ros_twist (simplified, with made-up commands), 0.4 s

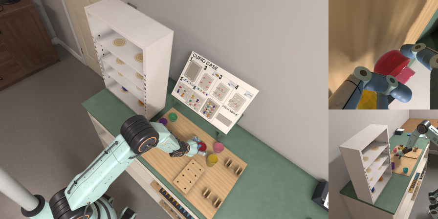R 544 -338 23, 57 -46 -68, 52 -43 73, 51, tips 0 28 102, 32 18 147, -32 16 147. Base. Camera 6 -301 1071, 54 21 -82, 45 -89 7

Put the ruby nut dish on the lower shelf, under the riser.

twist: {linear: {x: -0.012, y: 0.039, z: 0.125}, angular: {x: -0.01, y: -0.03, z: 0.03}}
gripper: {position: 0.037}
thumb: {thumb_x: 0.000, thumb_y: 0.000, thumb_z: 0.000}
index: {index_x: 0.000, index_y: 0.000, index_z: 0.000}
middle: {middle_x: 0.000, middle_y: 0.000, middle_z: 0.000}
cmd_vel: {linear: {x: 0.000, y: 0.000}, angular: {z: 0.000}}
